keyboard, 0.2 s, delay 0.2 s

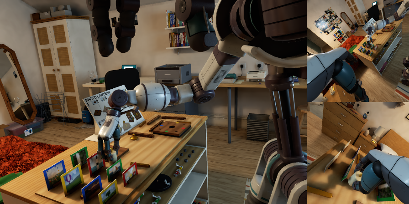R -226 477 959, 0 100 0, -48 0 -87, 28, tips 21 31 153, 34 79 155, 9 79 154. L -5 -4 255, 0 100 0, 59 0 -81, 119, tips 22 14 152, 30 -130 154, 6 -130 154. Base. Camera 568, -2 25 97, 100 8 0

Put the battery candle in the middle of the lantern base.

R> a1 r2 w3 x15
